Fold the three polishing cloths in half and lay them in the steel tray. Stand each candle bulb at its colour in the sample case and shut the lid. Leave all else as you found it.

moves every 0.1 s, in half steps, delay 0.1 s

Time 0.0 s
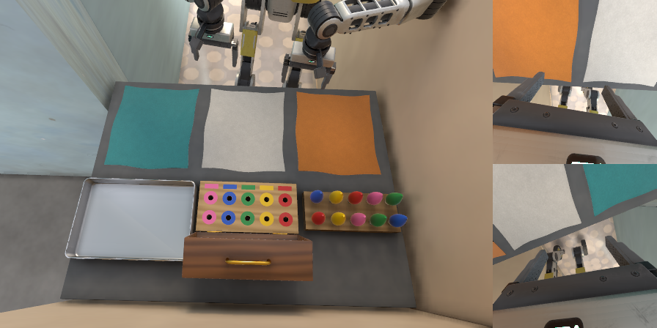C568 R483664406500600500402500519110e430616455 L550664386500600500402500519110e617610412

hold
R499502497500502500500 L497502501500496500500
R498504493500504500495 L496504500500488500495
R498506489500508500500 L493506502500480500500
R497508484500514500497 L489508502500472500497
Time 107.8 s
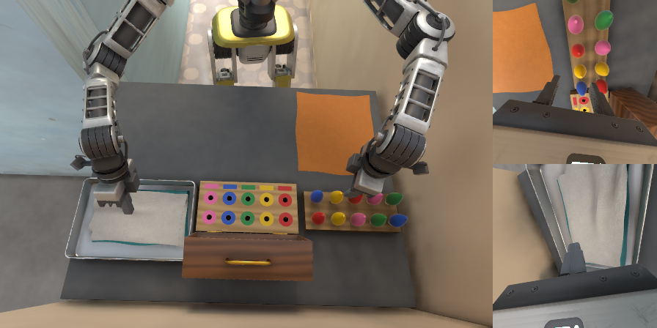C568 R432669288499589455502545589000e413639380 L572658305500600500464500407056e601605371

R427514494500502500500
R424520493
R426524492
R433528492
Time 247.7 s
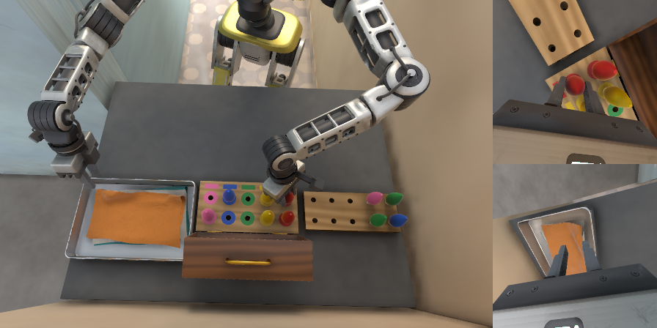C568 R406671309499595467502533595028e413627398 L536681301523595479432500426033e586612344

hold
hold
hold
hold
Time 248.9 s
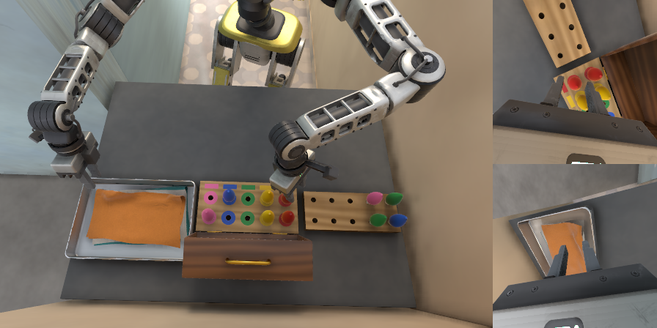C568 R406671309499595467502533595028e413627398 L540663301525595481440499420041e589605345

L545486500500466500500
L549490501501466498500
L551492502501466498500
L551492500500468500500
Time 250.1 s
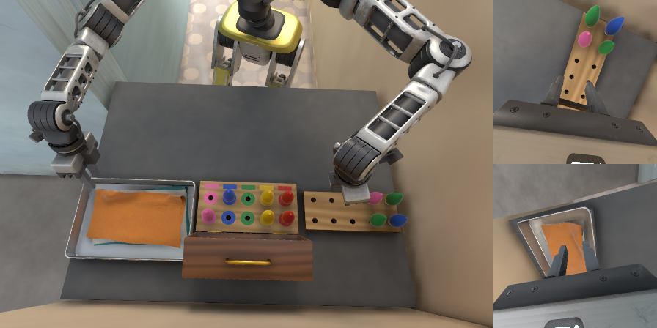C568 R406671309499595467502533595028e413627398 L572659301531595503511500401041e603604353

L542502501501468498500
L540502500500468500500
L542502501500468500500
L545504500500468500500
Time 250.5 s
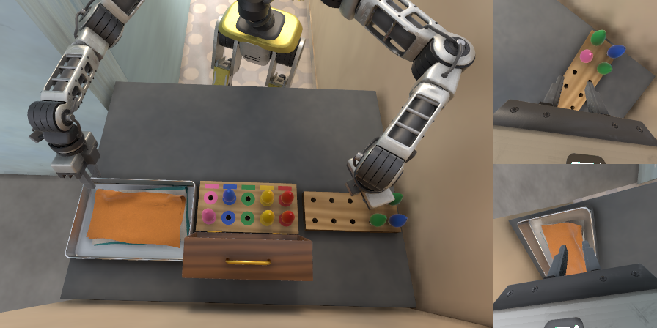C568 R406671309499595467502533595028e413627398 L581659301529595511535500406041e606605354

L545504500500468500500
L547508500500468500500
L553520500500468500500
L553532500500470500500
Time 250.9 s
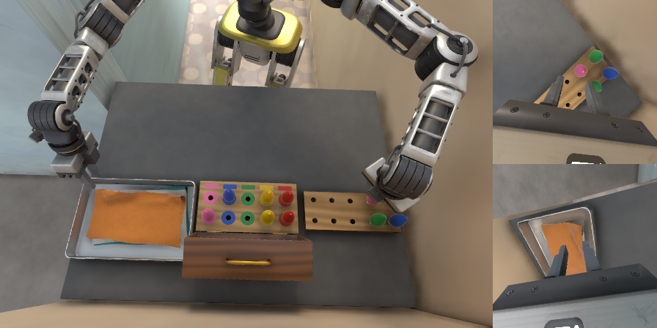C568 R406671309499595467502533595028e413627398 L591661301525595518557500418041e608605356

L534532500500482500500
L513528500
L500516500
hold
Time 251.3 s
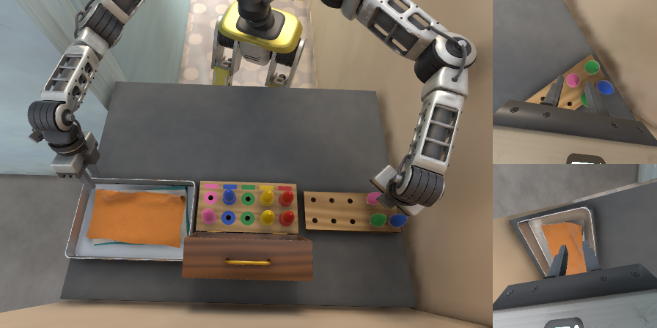C568 R406671309499595467502533595028e413627398 L597667302523595521566500425041e610608358

hold
hold
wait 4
L500510500
L502520501
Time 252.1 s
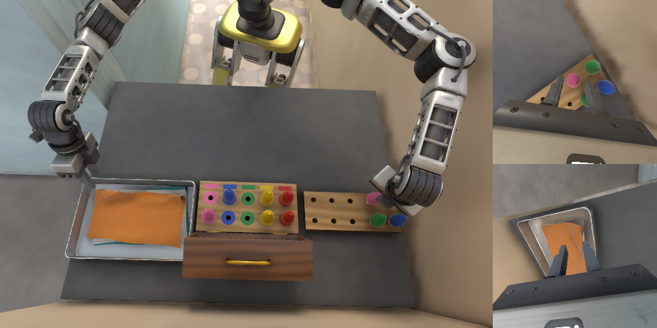C568 R406671309499595467502533595028e413627398 L597667301523595520566500425041e610608358

L502532501
L503538499e495504496
L504542500
L504540501
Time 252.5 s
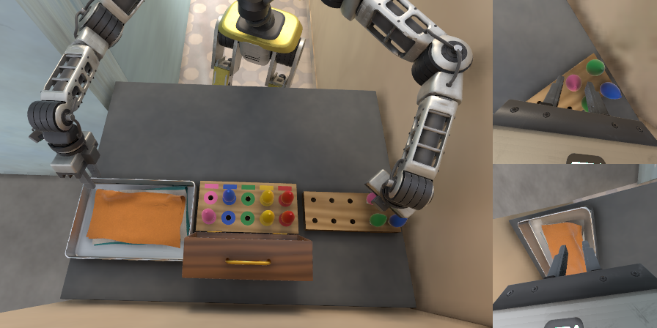C568 R406671309499595467502533595028e413627398 L598675302523595521566500425041e609609357

L502536501
L500526500
L500512500
hold
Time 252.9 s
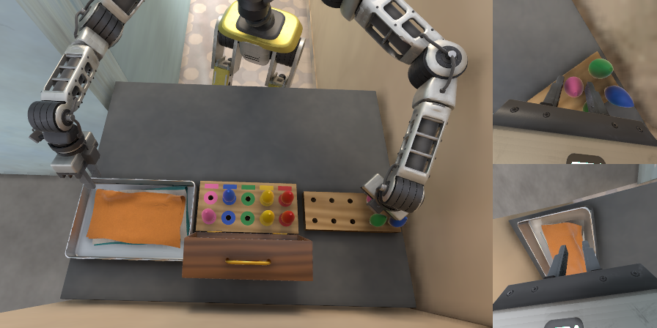C568 R406671309499595467502533595028e413627398 L598681302523595521566500425041e608611357

hold
L500500500500498500497
hold
L500500500500500500497
hold
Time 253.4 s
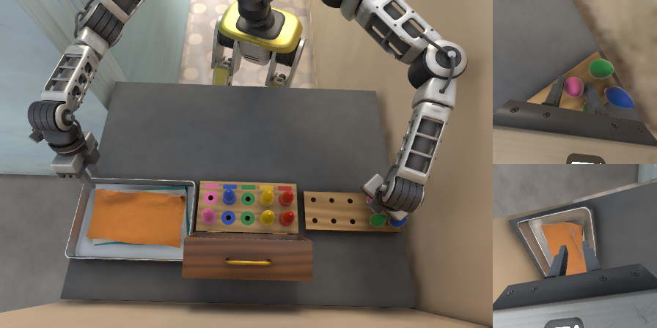C568 R406671309499595467502533595028e413627398 L598681302523595521566500425038e608611357

L500500500500500500497
hold
hold
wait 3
L500490500
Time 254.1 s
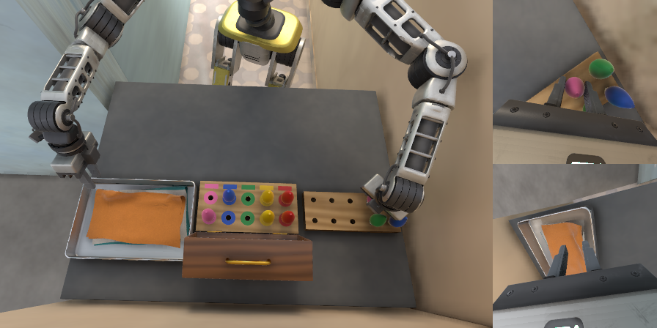C568 R406671309499595467502533595028e413627398 L598681302523595521566500425034e608611357

L500480500
L500474500
L500470500
L500470500
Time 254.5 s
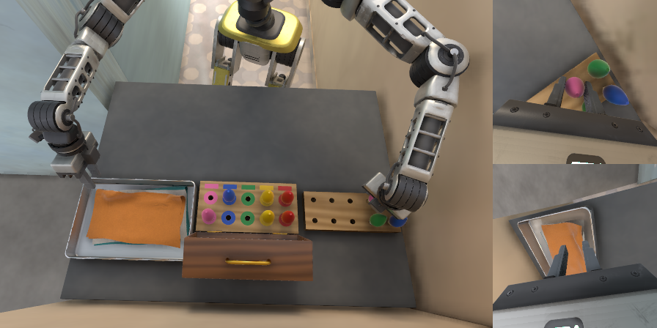C568 R406671309499595467502533595028e413627398 L598678302523595521566500425034e609610357

L498472499
L489468500501504498500
L477462500501508498500
L457454501500516500500
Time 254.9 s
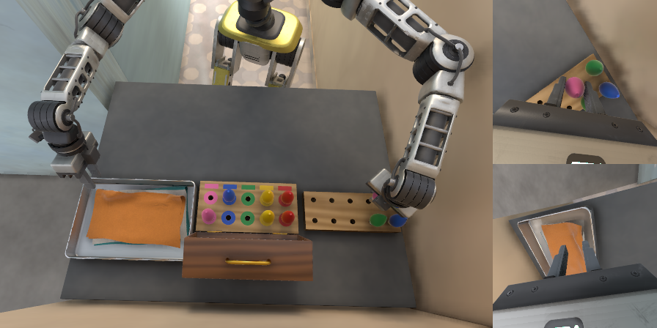C568 R406671309499595467502533595028e413627398 L597671302524595520565500424034e609608357

L440450501500522500500
L429454501500528500500
L425462502500532500500
L420466502500532500500
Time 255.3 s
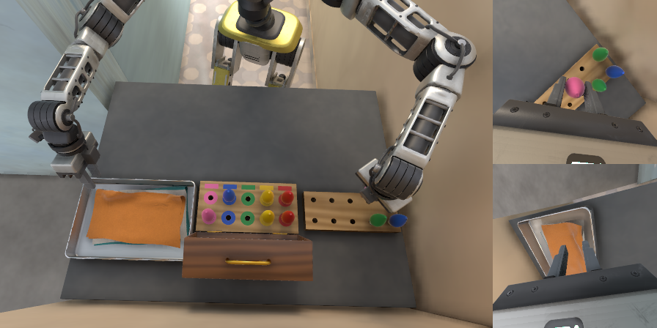C568 R406671309499595467502533595028e413627398 L585661302527595516553500415034e607605355

L416470503502532501500
L412474502502534501500
L412478502500534500500
L411484503500532500500e453484476
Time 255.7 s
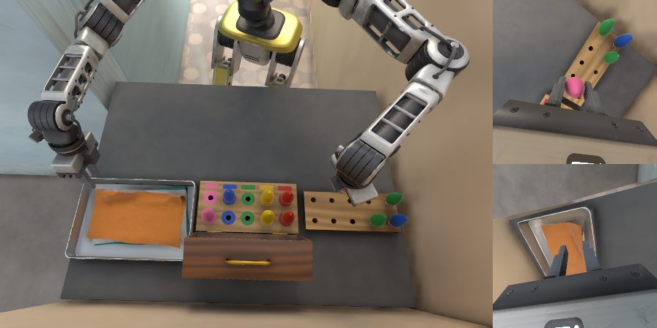C568 R406671309499595467502533595028e413627398 L567654303530595509530500404034e600603350

L411490503500532500500e451472477
L412494502500534500500
L412498502500534500500
L412502502501532503500
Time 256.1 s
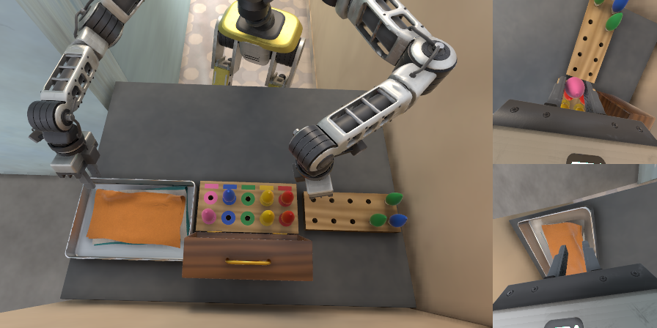C568 R406671309499595467502533594028e413627398 L548652303532595501505500400034e589599345

L412500502501532503500
L411500503500534500500
L409500503500534500500
L409500503500534500500
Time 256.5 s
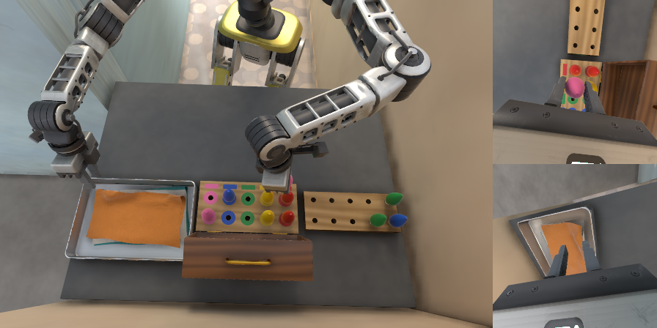C568 R406671309499595467502533595028e413627398 L528652304531595494480500402034e575599341

L409500503499532502500
L412502502499532502500
L415502498500534500500
L416504497500534500500
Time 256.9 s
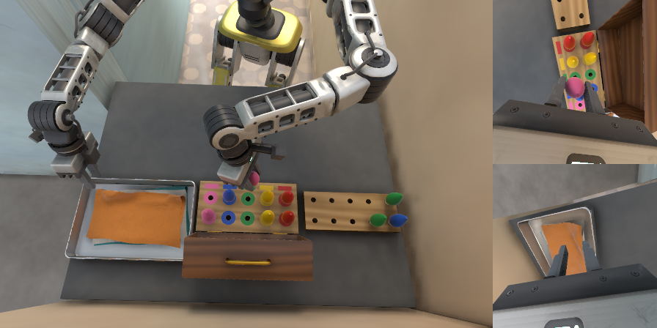C568 R406671309499595467502533595028e413627398 L509652304528595487456500410034e560599340

L418508497500534500500
L419528495500534500500
L424550491499532502500
L446568491499524502500
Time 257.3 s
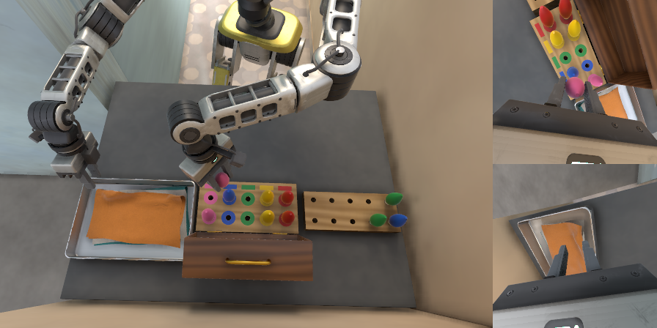C568 R406671309499595467502533595028e413627398 L491655304524595480434501425034e544600342

L471576491497516501500
L489570496500510500500
L496554499500506500500
L499530497
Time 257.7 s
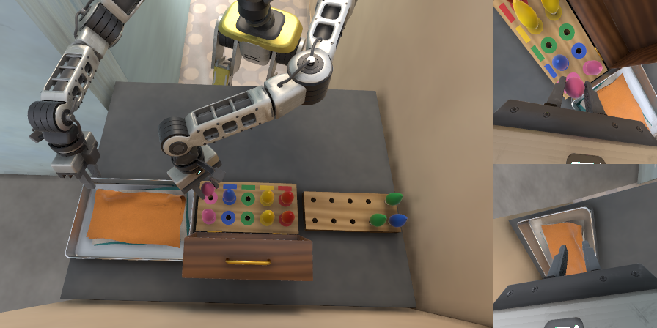C568 R406671309499595467502533595028e413627398 L482670302521595477425501434034e536608345

L500510500
hold
hold
hold
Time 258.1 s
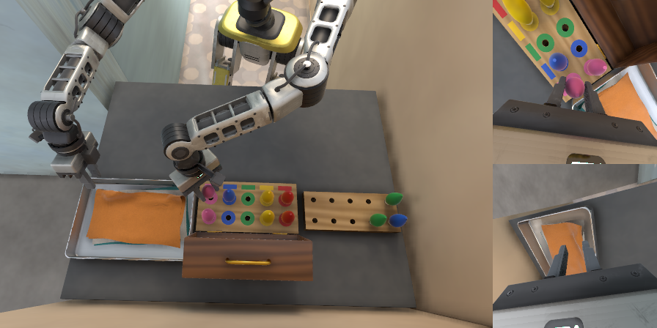C568 R406671309499595467502533595028e413627398 L482674302520595477424501435034e536610345

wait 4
L499504497
L499508497
L501512498
L501514498
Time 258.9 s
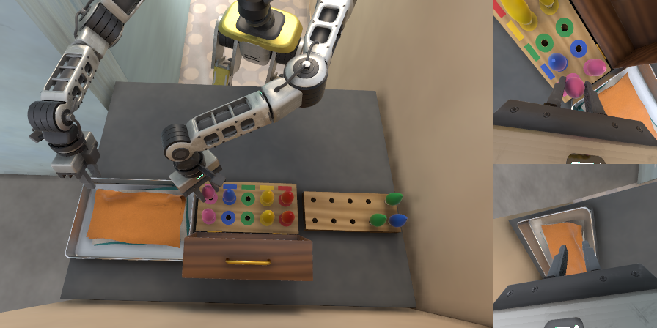C568 R406671309499595467502533595028e413627398 L482675302520595477424500435034e535611345

L500518500
L499520502
L500520500
L501518498
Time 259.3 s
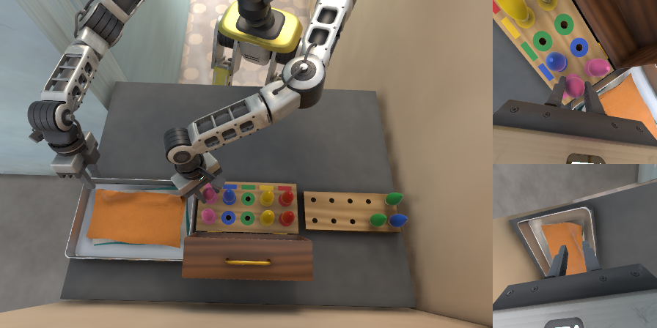C568 R406671309499595467502533595028e413627398 L482678302520595477424501435034e535612345

L500512500
hold
hold
hold
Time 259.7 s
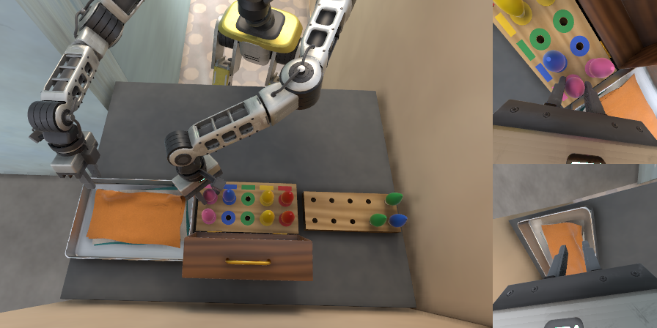C568 R406671309499595467502533595028e413627398 L482681302520595477424500435034e534614346

L500500500500500500507
hold
hold
hold
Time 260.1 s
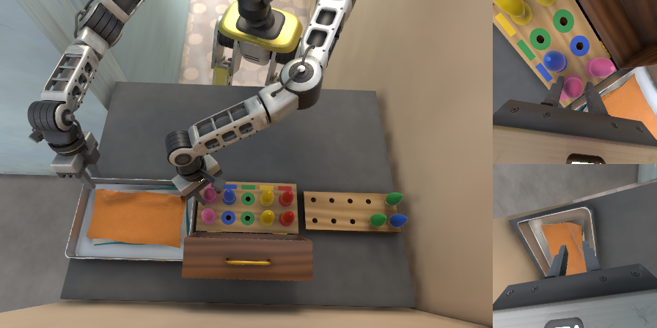C568 R406671309499595467502533595028e413627398 L482681302520595477424500435041e534614346

hold
hold
hold
L500486500
